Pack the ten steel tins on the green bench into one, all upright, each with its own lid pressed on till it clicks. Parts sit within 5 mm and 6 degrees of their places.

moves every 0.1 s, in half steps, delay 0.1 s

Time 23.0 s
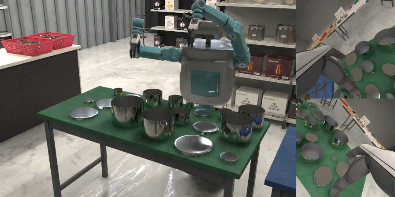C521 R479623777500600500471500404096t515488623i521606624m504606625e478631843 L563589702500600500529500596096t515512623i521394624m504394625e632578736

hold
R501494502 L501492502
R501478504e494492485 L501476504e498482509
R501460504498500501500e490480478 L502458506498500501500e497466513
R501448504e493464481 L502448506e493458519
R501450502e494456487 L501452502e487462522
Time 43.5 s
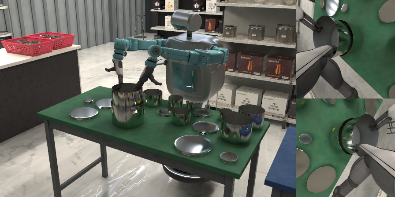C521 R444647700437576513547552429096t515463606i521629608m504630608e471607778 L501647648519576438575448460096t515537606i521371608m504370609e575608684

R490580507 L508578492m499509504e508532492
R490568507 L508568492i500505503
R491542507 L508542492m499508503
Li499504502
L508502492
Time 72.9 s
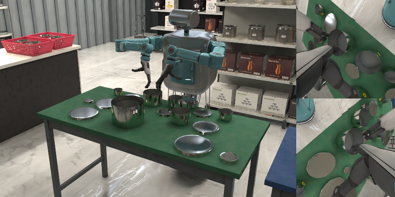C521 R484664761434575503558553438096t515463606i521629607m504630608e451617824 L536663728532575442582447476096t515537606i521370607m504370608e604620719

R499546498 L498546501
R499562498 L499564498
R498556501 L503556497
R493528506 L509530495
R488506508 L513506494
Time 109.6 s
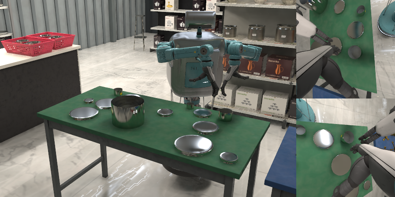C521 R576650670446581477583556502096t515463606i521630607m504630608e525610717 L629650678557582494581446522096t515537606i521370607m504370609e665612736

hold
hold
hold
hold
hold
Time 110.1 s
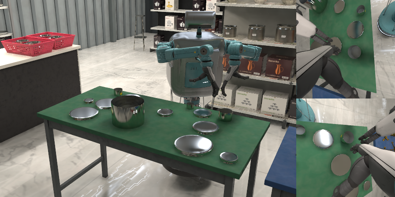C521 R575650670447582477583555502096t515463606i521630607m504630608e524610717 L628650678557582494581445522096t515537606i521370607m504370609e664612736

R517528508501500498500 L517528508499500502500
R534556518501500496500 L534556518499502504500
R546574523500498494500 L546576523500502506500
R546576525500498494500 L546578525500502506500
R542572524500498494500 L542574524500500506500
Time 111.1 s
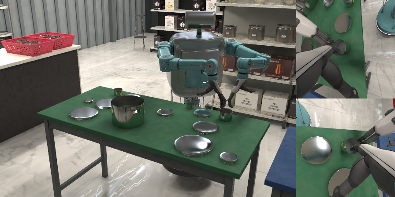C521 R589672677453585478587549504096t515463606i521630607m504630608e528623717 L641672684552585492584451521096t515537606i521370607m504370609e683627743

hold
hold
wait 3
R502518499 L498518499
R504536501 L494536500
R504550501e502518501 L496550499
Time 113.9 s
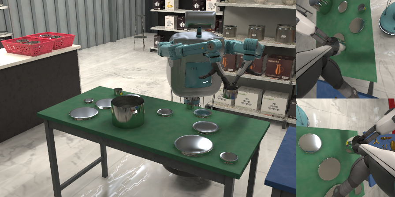C521 R588642663454586478587548505096t515463606i521630607m504631608e543605719 L642642671551586492585452521096t515537606i521369607m504369608e668609737

B500499499
Rm499493503 Li501506503 B501497494
Lm500507503 B503494483
B506490470
Ri500496503 B508486458
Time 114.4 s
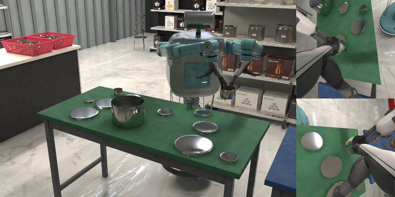C521 R581642662453586479588548501096t515463606i521630607m504631608e539605719 L636642668550586490586452518096t515537606i521370607m504369608e665609734

Lm499506503 B509482449
Rm499493504 B511478440
B512476433
B512474428
Rm499492504 Li500504504 B512473425
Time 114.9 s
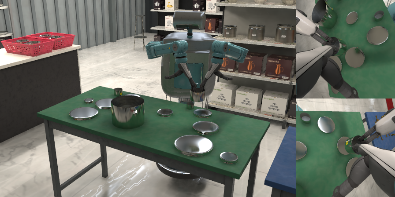C521 R535642660450586490586548482096t515463606i521630607m504631608e509605724 L589642654547586479588452498096t515537606i521371607m504370608e636609714

B513473425
B513474426
B512475429
Li501505503 B511477435
B510480443
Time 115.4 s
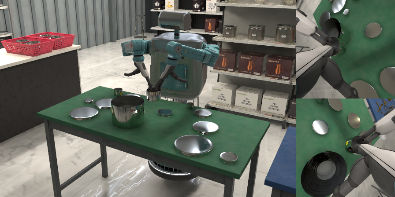C521 R478642673449586504578548459096t515463606i521630607m504631608e470605742 L528642651539586467584452474096t515537606i521370607m504369608e589609696

B509483451
Li501505503m499506504 B507487461
Rm499491503 B505491473
B502495485
hold
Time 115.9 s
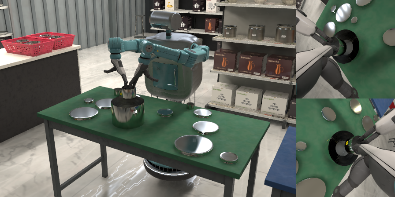C521 R449642686451586512570548448096t515463606i521630607m504630608e450605757 L495642658534586461579452462096t515537606i521370607m504369608e559609692

Ri501496502m499492504
Lm500507503
hold
hold
Li501505503
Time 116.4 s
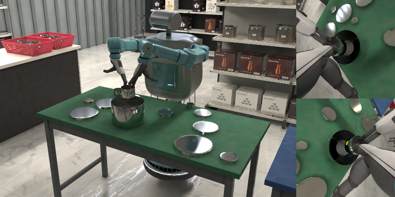C521 R449642686450586512570548448096t515463606i521629607m504630608e449605758 L495642658533586461579452461096t515537606i521370607m504369608e558609692

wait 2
R495522504501502502500 L502522499
R491548507i500497502 L504548499
R486572510m499493504 L504572499m499506502
R486586508 L502586499
R490594507i501498502 L502594501
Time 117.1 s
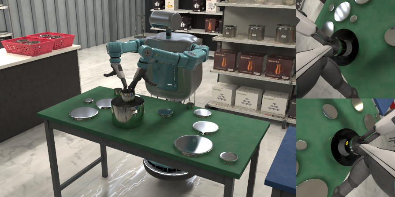C521 R449650687450586512570548447096t515463606i521629607m504630608e446611760 L495650658533586461579452461096t515537606i521371607m504370608e559614691

R493594504 L504594499
R495586504 L504586499
R494572502m500493503 L503574497i501503502
R494544502m500494503 L503544497
Ri500499501e500500500 Lm499504503
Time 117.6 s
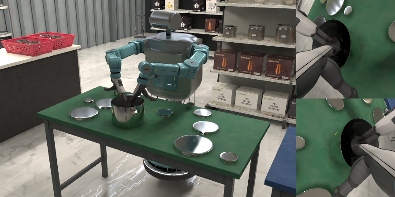C521 R448672687450586512570548447096t515463606i521629608m504630609e443623761 L494672659534586461579452461096t515537606i521371608m504371608e560626691

L506504498
Ri500499500m499495502 L506502498
R494502502502502501500 Li501502502m499504502
hold
R495500504 Li501502501
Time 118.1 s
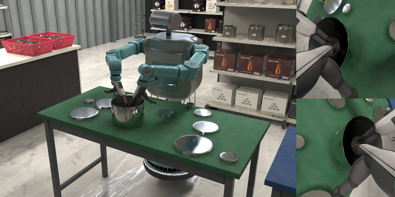C521 R448675687450586513570548447096t515463606i521629607m504630609e443623761 L494674659534586461579452461096t515537606i521371608m504370609e561627691

R495500504 Li501502501
R494506502i500499500 L503506497m499503501
R494514502 L503514497i501501501
R498514501i500500501m500495502 L502514499
R502506499 L499506502
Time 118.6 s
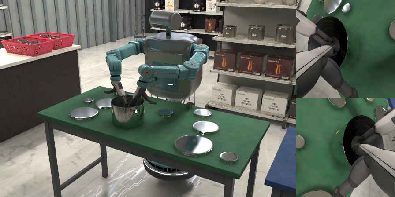C521 R448676687450586513570549447096t515463606i521629607m504630608e444624761 L494676659534586461578452461096t515537606i521371607m504370608e560628691

R503502497497500497500m500496502 L495502504501500504500
R503506495493498490500i500500499 L494506502507502510500
R501502496493498490500m500499501 L496502501507502510500i500500499m500501501e513502494
R502494499i500501499m500503499 L498494501i499499499m501498499
R504480499m500504498 L498480501501500502500m501497499
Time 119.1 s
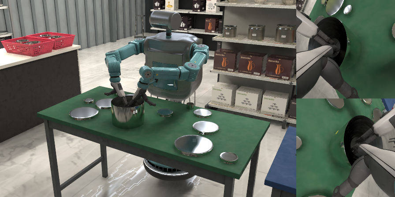C521 R449677687454588510572544446096t515463606i521629607m504626610e442626762 L493677660530588464580456460096t515537606i522372608m503373610e562629690

R502466499 L498466501
R500440500503500503500m500502499 L500440500497500497500i500499500m500498499
R501410502507502510500 L501412502492498488500
R499402504508502512500 L502400501492498488500
R497412505 L506410498
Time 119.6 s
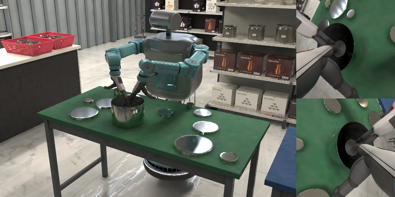C521 R449664687452587511571546447096t515463606i521630607m504630608e444619761 L493664660532587462579454461096t515537606i521370607m504370608e560622690

R497442503 L506442498
R498474501 L502476499
L500496500
hold
R500500500 L500500500
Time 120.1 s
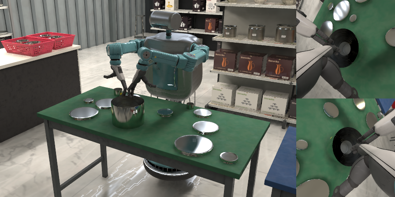C521 R448651687450585513569549447096t515463606i521630607m504630608e446611759 L494651659534585461578451462096t515537606i521370607m504369608e558615691

hold
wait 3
R505504509495512497500t500503503i500496503m500496503e478500512 L512498499501488504500t500497503i500505504m500504503
R507506519492524494500t500509508i500491508m500491508 L526496497500476508500t500491508i500510509m500509508
R507508527490532493500t500512510i500488510m500488510 L536494496501468512500t500488509i500513510m500512510e559506480
R510510528490534493500t500511508i500488509m500488509 L539492498502466514500t500489508i500514510m500512509
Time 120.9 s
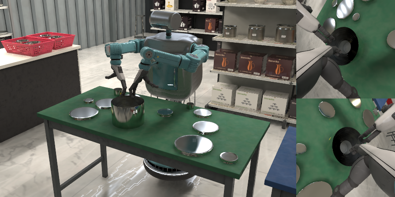C521 R450652690453587515564545438096t515469611i521624612m504624614e442612762 L497651659535587465584454471096t515531611i521376613m504375613e562615690

R510508528488534493500t500508504i500487508m500487508 L541492497502466514500t500492505i500515509m500513508
R510508528488536493500t500505503i500487508m500487507 L541492497502466514500t500495503i500514507m500513507
R509508531487536491500t500504502i500489506m500488505 L541492497502464514500t500496502i500515505m500512505
R508510529489534491500t500504502i500488504m500488502 L541494497502464514500t500496502m500512502
R508510529490534493500t500506503i500487502m500489500 L541494497502466514500t500494504m500509501
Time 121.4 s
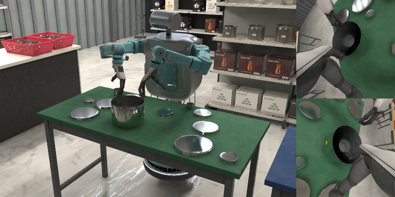C521 R453654698465592518543533416096t515480619i521606624m504605625e431616771 L508649659533592477594466500096t515520619i521399625m504395625e578618686

R510508530490536493500t500508504i500490500m500488500e475506530 L541494497502466514500t500492504
R510508530487536491500t500509504i500494499m500495500e476506532 L541492497502466514500t500490504
R509510531487536491500t500510503i500499499m500495500 L541492497500466515500t500497501
R509510531490536493500t500510502i500497500m500497500 L541494497502464514500t500494502i500505501m500503500
R509508531490534493500t500508501 L541494497502464514500t500495501i500501500m500501500
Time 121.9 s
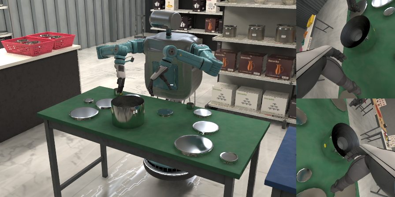C521 R456657706477596517515521403084t515493624i521592625m504592625e424619780 L518647659526596487593479529093t515510624i521402626m504402625e593620685

R510508530488534493500i500501500m500499500 L541492497501466512500t500491502i500502500m500501500
R509510531488536493500t500506501i500496500m500497500 L541494499501466512500t500486502i500506501m500503500
R509510531489536491500t500500499i500499500m500499500 L541494499502466514500t500501500i500498500m500499500
R510510530489534491500t500502499 L541494499502466514500t500503499m500498500
R509512531490534493500m500501500 L541492499502466514500i500495499
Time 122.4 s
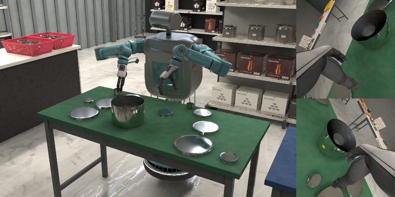C521 R459660714489599512484510402073t515500625i521589626m504589625e420623786 L529645658516599495581490558081t515501626i521405626m504404625e606622687

R509518531488536493500t500501500i500499500 L543492498502466514500e550494515
R509534531488536493500t500510501i500494500m500497500e494520514 L543494496502466514500
R510552530490534493500t500502500i500501500m500501500 L541494497501466512500
R507576527492528494500m500501500 L533494499501470510500
R506594521493522496500 L527496501500478508500
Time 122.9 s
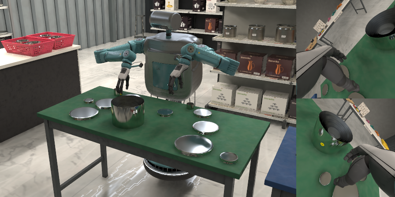C521 R461669721498600503455502411067t516506625i521587626m504589625e419629790 L539644658504600500560498580087t515504625i521402626m504402625e618622691

R504594513495514497500 L516498500500486506500
R504580507498508499500 L508500500
R501548502e504520507 L502500499500498500500
R500518500e501502502 L500500500
hold
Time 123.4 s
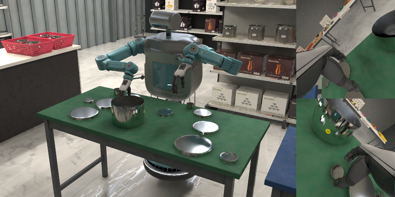C521 R462688724500600500447500415071t515503624i521590626m504590625e420641793 L542643658500600500553500585087t515504625i521402626m504402625e622622693

hold
R500522500t500504500i500499500m500497500
R498542501499498498500t500506500i500496500m500495500
R498548501m500495500
R498540501t500505500i500496500m500495500
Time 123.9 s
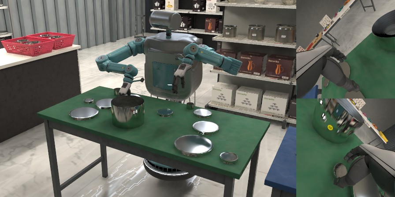C521 R462693724500600500447500415064t515507624i521587626m504586625e420643795 L542643658500600500553500585087t515504625i521402626m504402625e622622693

R501524502t500505500i500496500m500495500
Rt500505500i500496500m500495500
R502504501502500499500i500496500m500495500
R500504500t500505500i500496500m500495500
Ri500495500m500495500
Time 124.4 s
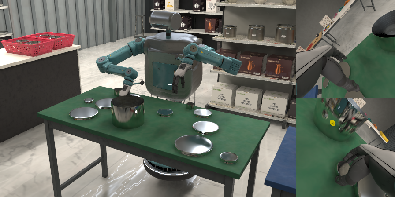C521 R462697724500600500447500415054t515512624i521583626m504580625e421645796 L542643658500600500553500585087t515504625i521402626m504402625e622621693

Rt500504500m500495500
Rt500499500i500495500m500501500
Ri500495500m500501500
hold
Ri500495500
Ri500495500
Ri500495500
Ri500494500
hold
Ri500494499
Rt500502500i500497499
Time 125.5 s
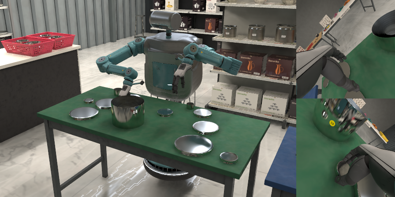C521 R462697724500600499447499415051t515512624i521577626m504579625e421645796 L542643658500600500553500585087t515504625i521402626m504402625e622621693

Rt500507500i500495499m500498500
Rt500508500
hold
R501502502i500495499m500498499
R501504502t500507499i500494499
hold
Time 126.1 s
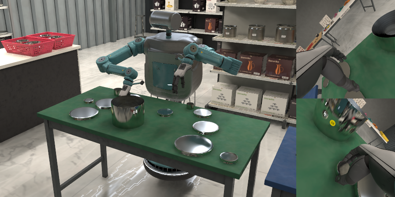C521 R462697724500600500447500415048t515514625i521576625m504577625e421645796 L542643658500600500553500585087t515504625i521402626m504402625e622621693

hold
hold
R500500500
R500476500
R502448499e493470490
R505420495e493458481
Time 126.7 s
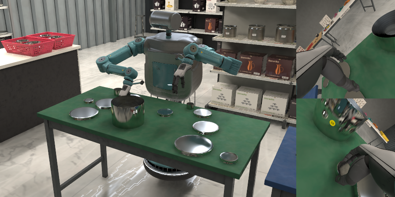C521 R462695724501600500447500415048t515513624i521576625m504577625e421645795 L542643658500600500553500585087t515504625i521402626m504402625e622622693

R509406487e498454471
R516404475e507456459
R521410465e515456450
R531420454
R538428444
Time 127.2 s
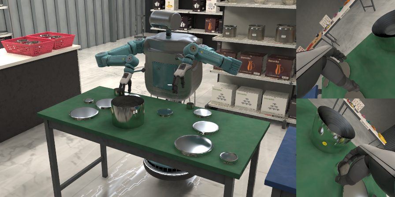C521 R465672719500600500447500415048t515514624i521576625m504577625e421633787 L542643658500600500553500585087t515504625i521402626m504402625e622621693

R544440434
R547452429t502507500
R546468433
R538478444
R522488467
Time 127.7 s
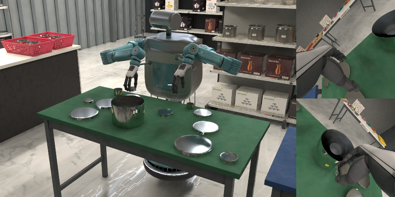C521 R476658702500600501447501415048t516513624i521576625m504577625e434625769 L542643658500600500553500585087t515504625i521402626m504402625e622621693

R507496488
hold
hold
hold
B497504499
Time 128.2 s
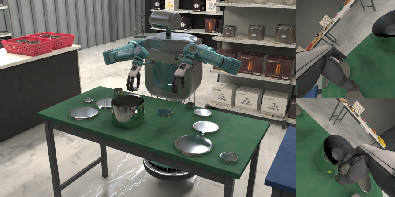C521 R479656698500600500447500415048t516514625i521576625m504577625e437624766 L542643658500600500553500585087t515504625i521402626m504402625e622621693

Rt500507499m500499500 B491510497
B485517495
B479524493
B474530491
B469535489
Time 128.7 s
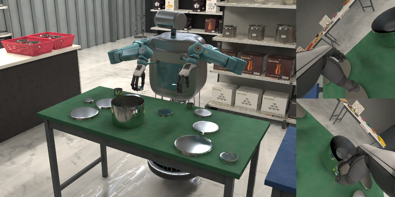C521 R488656701501600500446501416048t516514624i521576625m504577625e446624769 L551643660501600500554500584087t515504625i521402626m504402625e629621693

B465540488
B461545487
B459548486
B457550485
B456551484
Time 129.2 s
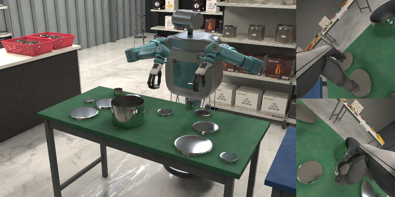C521 R514656709500600500442500419048t516514624i521576625m504577625e474624778 L575643665500600500558500581087t515504625i521402626m504402625e653621694

B455551484
B456551485
B458550485
B460547486
B462543487
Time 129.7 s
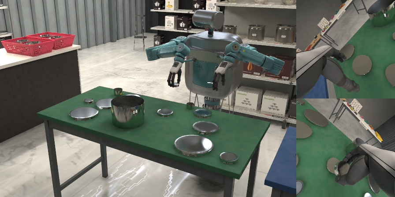C521 R545656717500600500437500422048t516514624i521576625m504577625e509624788 L603643669500600500563500578087t515504625i521402626m504402625e683621694

B466538488
B471534490
B476528492
B481522493
B486515495
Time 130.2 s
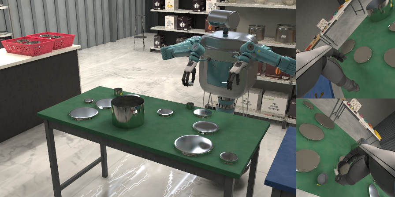C521 R566656721500600500434500425048t516514624i521576625m504577625e534624794 L622643671500600500566500575087t515504625i521402626m504402625e705621692

B492508497
hold
hold
hold
hold
